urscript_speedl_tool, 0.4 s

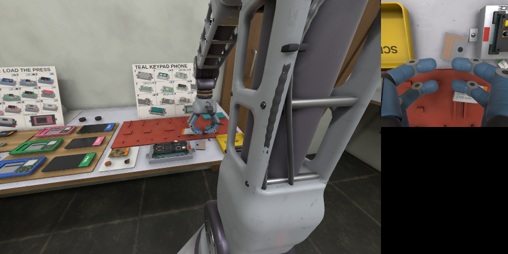R 55 323 437, 1 99 -17, -99 -1 -17, 19, tips 18 -18 131, 18 18 131, -18 18 131, -18 -18 131. Base. Head -41 34. Camera 368, 0 56 83, 100 0 0

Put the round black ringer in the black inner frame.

speedl(in_tool([-0.042, -0.041, 0.029, 0.00, 0.02, 0.00]), a=5)
rq_move(216)
set_thumb([0.000, 0.000, 0.000])
set_index([0.000, 0.000, 0.000])
set_middle([0.000, 0.000, 0.000])
set_ring([0.000, 0.000, 0.000])
set_base([0.000, 0.000, 0.000])
set_head([0.00, 0.00])
